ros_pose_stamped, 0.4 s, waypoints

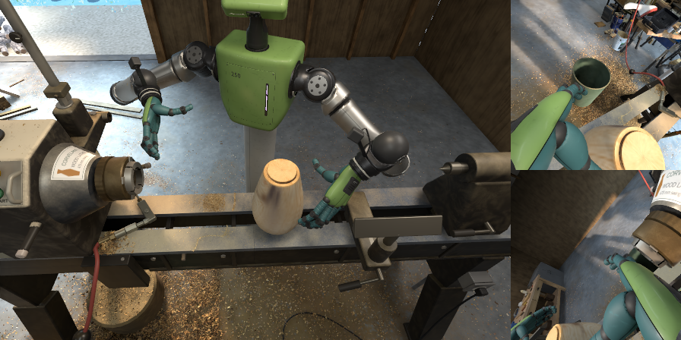R 436 -80 330, 7 98 -16, 97 -11 -24, 96, tips 15 -37 106, 21 130 107, 4 131 108, -13 131 104, -30 123 86. L 443 290 255, -15 -77 -62, -93 -9 34, 96, tips 15 36 106, 21 -130 107, 4 -131 108, -13 -131 104, -30 -123 86. Camera 870 317 812, -61 -24 -76, -37 93 1
right_pose: {position: {x: 0.4358, y: -0.0796, z: 0.3302}, orientation: {x: -0.616, y: -0.447, z: -0.419, w: 0.496}}
right_gripper: {position: 0.0960}
right_thumb: {thumb_x: 0.0151, thumb_y: -0.0365, thumb_z: 0.1063}
right_index: {index_x: 0.0212, index_y: 0.1298, index_z: 0.1069}
right_middle: {middle_x: 0.0038, middle_y: 0.1305, middle_z: 0.1083}
right_ring: {ring_x: -0.0127, ring_y: 0.1308, ring_z: 0.1043}
right_little: {little_x: -0.0303, little_y: 0.1230, little_z: 0.0859}
left_pose: {position: {x: 0.4432, y: 0.2897, z: 0.2548}, orientation: {x: 0.712, y: -0.548, z: 0.196, w: 0.392}}
left_gripper: {position: 0.0960}
left_thumb: {thumb_x: 0.0152, thumb_y: 0.0363, thumb_z: 0.1060}
left_index: {index_x: 0.0211, index_y: -0.1295, index_z: 0.1068}
left_middle: {middle_x: 0.0039, middle_y: -0.1306, middle_z: 0.1083}
left_ring: {ring_x: -0.0128, ring_y: -0.1310, ring_z: 0.1043}
left_little: {little_x: -0.0304, little_y: -0.1230, little_z: 0.0859}

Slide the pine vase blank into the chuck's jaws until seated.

right_pose: {position: {x: 0.4168, y: 0.0093, z: 0.2129}, orientation: {x: -0.612, y: -0.507, z: -0.346, w: 0.500}}
right_thumb: {thumb_x: 0.0150, thumb_y: -0.0361, thumb_z: 0.1069}
right_index: {index_x: 0.0211, index_y: 0.1294, index_z: 0.1072}
right_middle: {middle_x: 0.0038, middle_y: 0.1300, middle_z: 0.1083}
right_ring: {ring_x: -0.0126, ring_y: 0.1301, ring_z: 0.1047}
right_little: {little_x: -0.0309, little_y: 0.1245, little_z: 0.0838}
left_pose: {position: {x: 0.4213, y: 0.2955, z: 0.1564}, orientation: {x: 0.659, y: -0.624, z: 0.169, w: 0.384}}
left_thumb: {thumb_x: 0.0155, thumb_y: 0.0362, thumb_z: 0.1068}
left_index: {index_x: 0.0210, index_y: -0.1299, index_z: 0.1074}
left_middle: {middle_x: 0.0039, middle_y: -0.1308, middle_z: 0.1083}
left_ring: {ring_x: -0.0127, ring_y: -0.1313, ring_z: 0.1041}
left_little: {little_x: -0.0310, little_y: -0.1245, little_z: 0.0838}
